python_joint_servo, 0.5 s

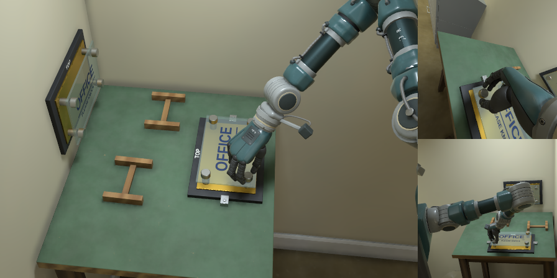R joints 38 109 -80 122 103 -13 -29, 322 -382 912, -1 -1 -100, 89 45 -1, 26, tips 15 26 125, 23 68 126, 6 67 125, -10 40 66, -22 39 60. Torso joints 750. Base. Camera 597 399 1919, -15 -67 -73, -98 21 1
arm.servo_j([0.664, 1.904, -1.397, 2.136, 1.797, -0.224, -0.501])
arm.gripper.move(0.026)
arm.move_thumb(0.015, 0.026, 0.125)
arm.move_index(0.023, 0.068, 0.126)
arm.move_middle(0.006, 0.067, 0.125)
arm.move_ring(-0.010, 0.040, 0.066)
arm.move_little(-0.022, 0.039, 0.060)
torso.move(0.750)
base.move(0.000, 0.000, 0.000)

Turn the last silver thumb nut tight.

arm.servo_j([0.988, 1.786, -1.550, 1.940, 2.238, -0.741, -1.409])
arm.move_thumb(0.014, 0.026, 0.125)
arm.move_little(-0.021, 0.039, 0.059)
